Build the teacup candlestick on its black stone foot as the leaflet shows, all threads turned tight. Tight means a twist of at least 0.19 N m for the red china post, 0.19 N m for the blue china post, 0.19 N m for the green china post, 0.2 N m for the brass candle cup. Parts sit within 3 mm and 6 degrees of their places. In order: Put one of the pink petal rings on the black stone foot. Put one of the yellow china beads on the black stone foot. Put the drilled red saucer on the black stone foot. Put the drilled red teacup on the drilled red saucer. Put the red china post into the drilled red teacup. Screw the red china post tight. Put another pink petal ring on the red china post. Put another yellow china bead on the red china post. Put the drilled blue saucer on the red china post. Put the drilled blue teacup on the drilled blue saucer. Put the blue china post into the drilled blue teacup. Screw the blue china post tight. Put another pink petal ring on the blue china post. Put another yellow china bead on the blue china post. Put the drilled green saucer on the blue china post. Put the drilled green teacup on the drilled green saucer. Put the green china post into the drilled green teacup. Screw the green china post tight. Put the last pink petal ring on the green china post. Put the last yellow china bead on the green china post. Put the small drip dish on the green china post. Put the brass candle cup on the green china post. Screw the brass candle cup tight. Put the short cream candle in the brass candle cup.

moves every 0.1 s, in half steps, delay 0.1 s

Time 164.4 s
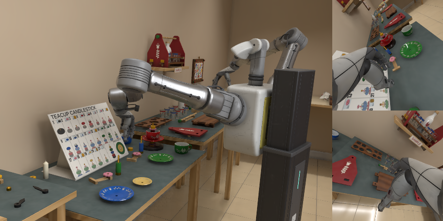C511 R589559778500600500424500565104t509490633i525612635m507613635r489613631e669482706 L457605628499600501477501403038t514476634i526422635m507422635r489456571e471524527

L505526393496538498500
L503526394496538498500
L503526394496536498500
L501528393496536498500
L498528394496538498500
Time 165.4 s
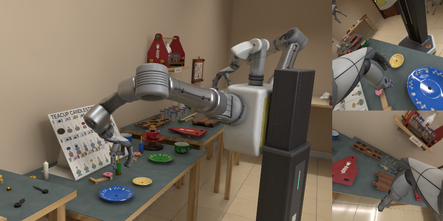C511 R589559778500600500424500565104t509490633i525612635m507613635r489613631e669482706 L456620573499600501422500438038t514476634i526422635m507422635r489456571e487527507

L496530399496538498500
L496530406498536499500
L496526424497530501500
L498522447496522500500
L501514471496514500500
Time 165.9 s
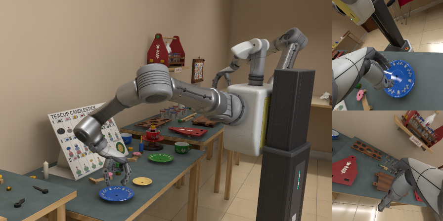C511 R589559778500600500424500565104t509490633i525612635m507613635r489613631e669482706 L455628549500600501407500464038t514476634i526422635m507422635r489456571e488527505

L501506489
hold
L503498499
hold
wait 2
L502498501
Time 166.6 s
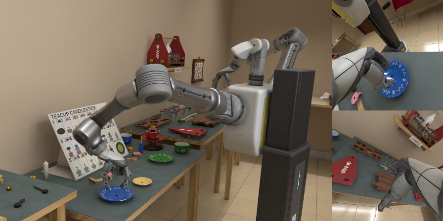C511 R589559778500600500424500565104t509490633i525612635m507613635r489613631e669482706 L455629547500600500405500468038t514476634i526422635m507422635r489456571e488528506

hold
L502498501
L502498501
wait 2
Lt499507501i500490500m500496500r500500502
Lt495527500i500467495m500480499r499500514
Lt493549491i500449485m500455490r497475542
Lt493551483i499448477m500449483r495426545
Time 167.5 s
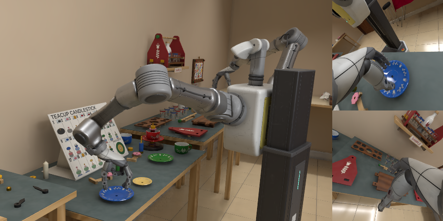C511 R589559778500600500424500565104t509490633i525612635m507613635r489613631e669482706 L455629547500600500405500468071t511493635i526401634m507410635r489457580e488528506

Lt496536482m499459481r497409524
Lt498517488i499485489r501431499
Lm500489492r504471490
Lt500504496m500495496r503486492
Lt500497501i500501501m500501501r501496499
